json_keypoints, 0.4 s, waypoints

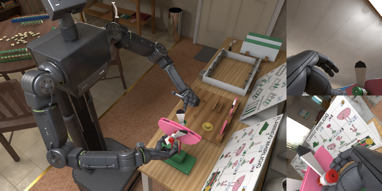R 533 -25 222, 0 100 0, 93 0 -36, 35, tips 13 15 105, 19 62 105, 6 63 105, -8 35 50, -18 34 46. L 518 183 221, 22 -97 0, -44 -10 -89, 36, tips 13 -15 105, 20 -64 106, 5 -64 106, -8 -34 55, -18 -33 50. Base. Camera 733 -494 981, -41 59 -70, 84 53 -4
{"right": {"points": [533.0, -144.9, 221.0, 507.7, -24.9, 231.4, 559.1, -24.9, 211.7], "thumb": [12.6, 14.8, 104.8], "index": [19.4, 62.2, 105.4], "middle": [5.8, 62.6, 105.4], "ring": [-8.1, 34.7, 50.2], "little": [-18.4, 33.7, 46.0]}, "left": {"points": [491.5, 300.2, 221.1, 505.9, 180.4, 196.2, 530.9, 186.2, 246.4], "thumb": [13.0, -14.9, 104.8], "index": [19.9, -63.8, 105.5], "middle": [5.0, -64.0, 105.8], "ring": [-8.0, -33.8, 55.1], "little": [-17.9, -33.2, 49.7]}, "base": [0.0, 0.0, 0.000]}

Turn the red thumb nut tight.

{"right": {"points": [530.4, -146.5, 220.5, 510.4, -26.0, 205.1, 556.2, -27.0, 234.9], "thumb": [12.6, 15.8, 104.8], "index": [19.4, 62.8, 105.6], "middle": [5.8, 62.7, 105.7], "ring": [-8.1, 33.9, 54.2], "little": [-17.4, 32.9, 48.6]}, "left": {"points": [492.2, 300.3, 220.7, 506.5, 180.5, 195.9, 531.5, 186.3, 246.0], "thumb": [13.5, -15.2, 104.9], "index": [20.4, -63.4, 105.5], "middle": [4.9, -64.1, 105.7], "ring": [-8.0, -33.9, 55.3], "little": [-17.5, -33.3, 49.2]}}
